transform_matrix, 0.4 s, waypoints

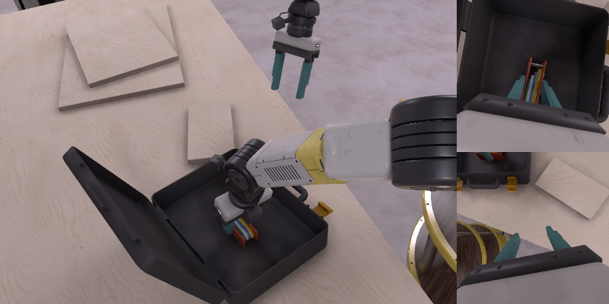R 671 63 123, -1 37 -93, 100 3 0, 66. L 555 425 24, 32 -10 -94, -30 -95 0, 38. Camera 74 885 843, 53 -51 -67, -76 -65 -10
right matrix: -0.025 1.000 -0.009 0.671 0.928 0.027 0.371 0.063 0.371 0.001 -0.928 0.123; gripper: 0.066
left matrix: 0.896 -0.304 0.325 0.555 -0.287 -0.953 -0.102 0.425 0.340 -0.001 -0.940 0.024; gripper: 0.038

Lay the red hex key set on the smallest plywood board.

right matrix: -0.025 1.000 -0.009 0.672 0.928 0.027 0.372 0.063 0.372 0.001 -0.928 0.123
left matrix: 0.889 -0.320 0.327 0.580 -0.301 -0.947 -0.109 0.416 0.344 -0.001 -0.939 0.101; gripper: 0.012
